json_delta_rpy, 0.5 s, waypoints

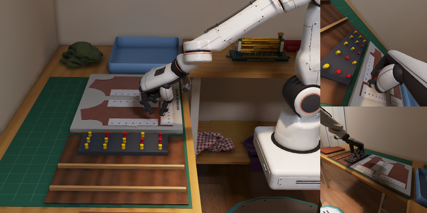R 553 -46 84, -3 -29 -96, 98 -21 3, 6, tips 21 46 177, 22 85 178, 9 62 106, -14 57 94, -30 56 85. Base. Camera 547 1293 785, -1 -89 -46, -100 0 1

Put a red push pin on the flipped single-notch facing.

{"arm": {"position": {"x": -16.0, "y": 71.1, "z": -11.5}, "rotation": {"roll": -1.4, "pitch": 0.0, "yaw": 12.2}, "thumb": {"thumb_x": 0.1, "thumb_y": 0.2, "thumb_z": 0.0}, "index": {"index_x": -0.4, "index_y": 0.4, "index_z": 0.5}, "middle": {"middle_x": -0.1, "middle_y": -0.1, "middle_z": 0.2}, "ring": {"ring_x": -0.8, "ring_y": 0.1, "ring_z": -0.5}, "little": {"little_x": 0.4, "little_y": 0.0, "little_z": 0.4}}, "base": {"forward": 0.2, "left": 0.2, "turn_left": 0.0}}
